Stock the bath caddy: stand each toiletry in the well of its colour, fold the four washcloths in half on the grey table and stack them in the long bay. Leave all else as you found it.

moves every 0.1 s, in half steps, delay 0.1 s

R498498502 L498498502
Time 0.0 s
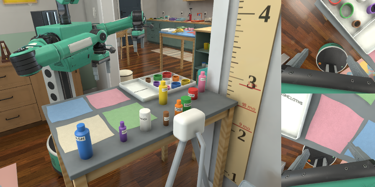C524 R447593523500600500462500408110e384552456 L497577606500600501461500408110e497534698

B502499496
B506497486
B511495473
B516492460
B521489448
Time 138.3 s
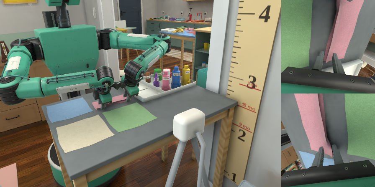C524 R449620483474587543545550426024e372575441 L479620501474587543455450574024e533560561

L498498502
R498496500 L498496502
R501490496498500500500 L501490496
R504482491498500500504 L504482491498500500503
R507476487496500499500 L507476487496500499500
R508474483496500497507e506476499 L509474486496500497504
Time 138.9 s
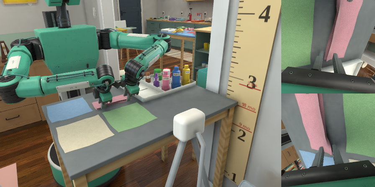C524 R449617481474587542545549426028e372574441 L480618499474587542455451575027e533559561

R513474478493500494500 L513474478493500494500
R518476471489500494500 L518476471489500494500
R524484464486500491500 L524484464486500491500
R527492459482500488504 L527490459482500488505
R527496457480500488500 L527494457480500488500
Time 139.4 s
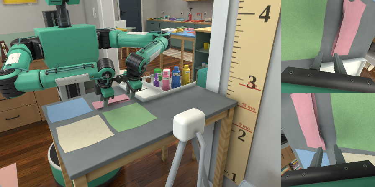C524 R455612474480592534548539421035e374568440 L485613492480592534453461579036e532555559

R527496457478500487500 L527496457478500487500
R527496457478500487500 L529496457478500487500
R529496457478500487504 L529496457480500488504
R529496457480500488500e508480502 L527496457480500488500e496490491
R527498457480500488500 L527496457478500487500e496488491
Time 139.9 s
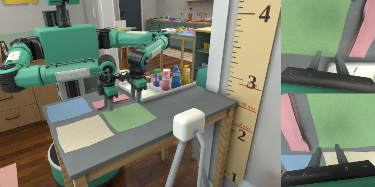C524 R464612460492599514551516416039e376562441 L494612478491599514449484585040e532552558

R525500456480500488500 L527498459478500485500
R524506460480500488500 L524506462482500488500
R517520475486500491500 L515522475487500493500
R508532489493500496503 L508532489493498496503
R500536498 L502534498
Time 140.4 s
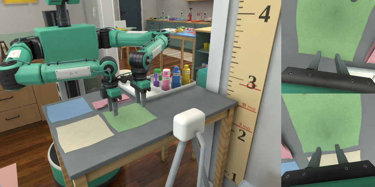C524 R469615452500600500552501414041e377560441 L499615470499600501448499586040e531552558

R498530502 L500528500
R498520502500500498500 L498522502
R498514502 L498514502
R498510500 L498510502
R498508502 L498508502
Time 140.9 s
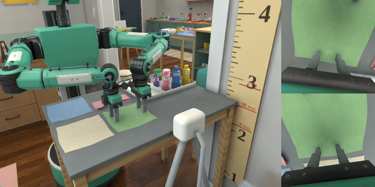C524 R469621452500600500552500414042e377564441 L499622470500600500448500585043e531556558

R498508502 L498508502
R498508502 L498508502
R498506500500500500497
L500502502500500500497
L500502500500500500496
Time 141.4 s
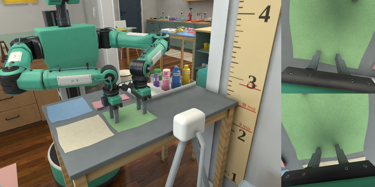C524 R469623452500600500552500414040e377565441 L499624470500600500448500585042e531557557

hold
hold
L498502500500500500503
hold
hold
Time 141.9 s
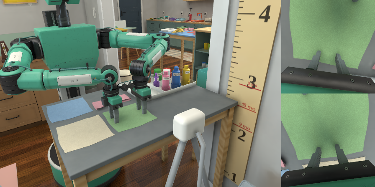C524 R469623452500600500552500414040e377565441 L499624470500600500448500585041e531557557

R498506502500500500496 L498502502500500500494
hold
hold
hold
R498506500500500500494 L500502502500500500495
hold
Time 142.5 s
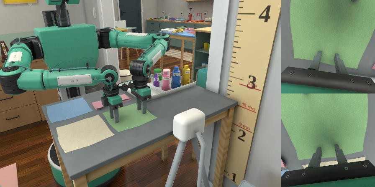C524 R469623452500600500552500414037e377565441 L499624470500600500448500585036e531557557

R498506502500500500494 L500502502500500500494
hold
R498506500500500502494 L498502500500500500494
hold
R498506500500500500500
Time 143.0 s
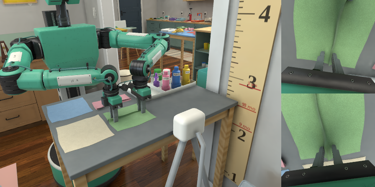C524 R469623452500600500552500414022e377565441 L499624470500600500448500585021e531557557

R498506502500500500494 L498502502500500500495
hold
R498506502500500500494 L500502502500500500494
hold
hold
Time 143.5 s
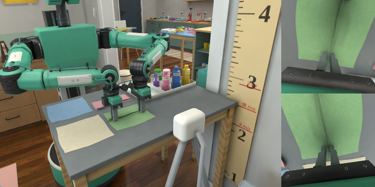C524 R469623452500600500552500414012e377565441 L499624470500600500448500585011e531557557

R498506500500500500494 L500502502500500500494
R498506500500500500494 L500502502500500500494
hold
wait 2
R496506501500500500490
hold
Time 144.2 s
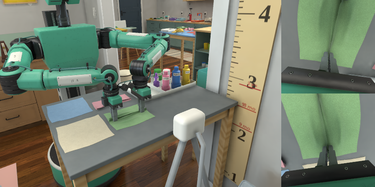C524 R469623452501600500552499414005e376565441 L499624470500600500448500585003e531557558

hold
hold
R495508503501500504500
hold
hold
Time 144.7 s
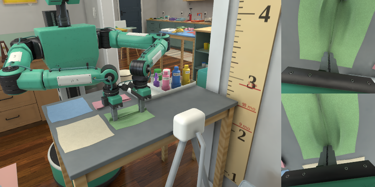C524 R470622452501600500552499414002e377565441 L499624470500600500448500585003e531557558

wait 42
R494498501 L498492502
R494486501 L498480502e499484496
R496474501e504484499 L500470500
R496466501 L500466502
R498464500 L500464500
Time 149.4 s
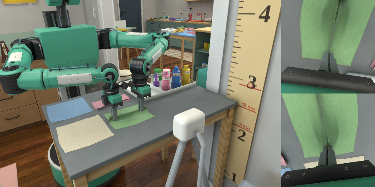C524 R469620452500600500552500414002e377564441 L499621470500600500448500585003e531555558

R501466496 L502466498
R502468492 L503468495
R502468490 L506468491
R505468487 L507466487
R507468485 L509466486
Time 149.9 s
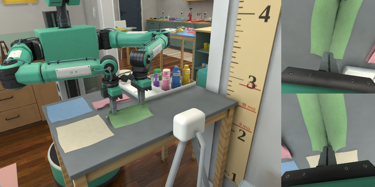C524 R470611451500600500552500414002e377559441 L500612469499600500448500585003e531552557

R508470483 L509468486
R508470483 L509470486
R508470481 L509470484e489484482
R508470483 L509470484e491482486
R504476489498500498500 L506476491498500498500
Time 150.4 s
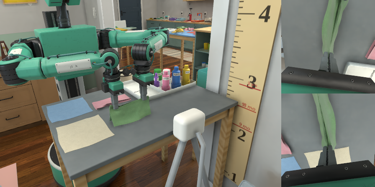C524 R473603446500600500552500414002e380555442 L503604464499600500448500585003e529548554

R498486498496500497500 L500486498496500497500
R493498505495500497500 L495498505496500497500
R489508512495500497500 L491506513495500495500
R489512516495500497500 L490512518495500495500
R488512518493500496500 L490512520493500496500
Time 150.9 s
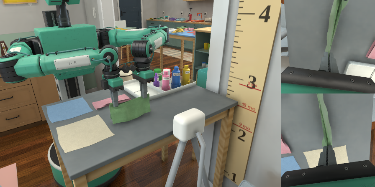C524 R473601446502600497552496415002e378554441 L503602464502600496448504585003e530546556

R486510520491500496500 L488512520493500494500
R486510520491500496500 L488510520491500494500
R486510520491500494500 L488508520491500494500
R485510522491500494500 L487508522491500494500
R483510521491500494500 L485510522489500494500
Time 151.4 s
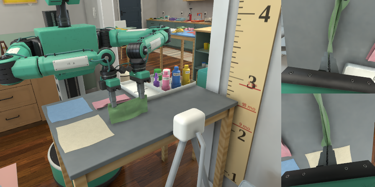C524 R470605451507599489551487415002e374555440 L500605469507599489448513585003e533548562

R486510520489500494500 L485512522489500494500
R486510520489500494500 L488512520491500494500
R486512518491500494500 L488514520491500494500
R486514518491500496500 L488516520491500494500
R488516518489500496500e496500497 L488516520491500494500e504502511
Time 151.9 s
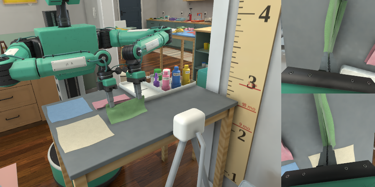C524 R467607456512597481550477417002e371556439 L497608474511597480449523583003e535549566

R488516518489500494500 L488516518491500492500
R486516518491500494500 L488516518489500494500
R486516518491500494500 L488516518491500494500
R489516516489500494500 L490518520491500494500
R489518516489500494500 L488518518491500494500
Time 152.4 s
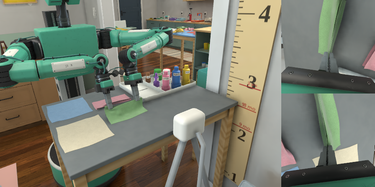C524 R464612460517594472549467419002e370557438 L494613478517594472451533581003e537551571

R488518518491500496500 L488516518491500494500
R486516518491500496500 L488516518489500494500
R486516518491500494500 L488516518489500494500
R486516518489500494500 L488516518491500492500
R489516516489500494500 L488516518491500492500
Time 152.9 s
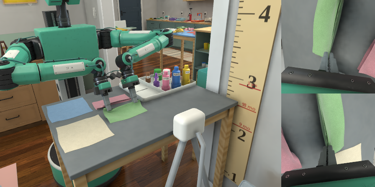C524 R462617465522590464547457423002e369559438 L491618483522590463453543577003e538554574

R489514514491500494500 L491514516491500494500
R491510513495500497500 L491510513493500496500
R492506509496500499500 L494504507
L497502504
hold
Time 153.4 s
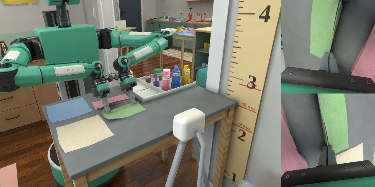C524 R459621468526587457545450426002e370562438 L489621486525587457455550574003e539557576

hold
R498494500504500501500 L500492502504500501500
R498488500507502504500 L500486502507500504500
R498484500509502506500 L498482500509500506500
R498482500511500508500 L498482500511500506500
